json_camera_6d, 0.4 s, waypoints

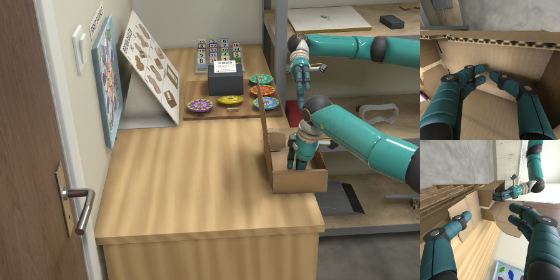R 275 -130 1651, -5 77 -63, -6 -64 -77, 66, tips 0 -42 145, 12 41 147, -12 41 147. L 224 78 1460, -10 62 78, -3 78 -63, 5, tips 0 8 142, 12 -15 147, -12 -14 146. Base. Camera 801, -4 -88 -48
{"right": {"position": [0.275, -0.130, 1.651], "rotation": [0.997, -0.002, -0.081, -0.064, -0.636, -0.769], "gripper": 0.066, "thumb": [0.000, -0.042, 0.145], "index": [0.012, 0.041, 0.147], "middle": [-0.012, 0.041, 0.147]}, "left": {"position": [0.224, 0.078, 1.460], "rotation": [0.994, 0.089, 0.060, -0.032, 0.777, -0.629], "gripper": 0.005, "thumb": [0.000, 0.008, 0.142], "index": [0.012, -0.015, 0.147], "middle": [-0.012, -0.014, 0.146]}, "base": [0.000, 0.000, 0.000]}

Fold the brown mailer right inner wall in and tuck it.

{"right": {"position": [0.274, -0.087, 1.690], "rotation": [0.997, -0.004, -0.082, -0.066, -0.636, -0.769], "gripper": 0.060, "thumb": [0.000, -0.036, 0.145], "index": [0.012, 0.037, 0.146], "middle": [-0.012, 0.037, 0.146]}, "left": {"position": [0.226, 0.089, 1.465], "rotation": [0.996, 0.078, 0.050, -0.029, 0.771, -0.636], "gripper": 0.032, "thumb": [0.000, 0.035, 0.150], "index": [0.012, -0.013, 0.146], "middle": [-0.012, -0.015, 0.147]}, "base": [0.000, 0.000, 0.000]}
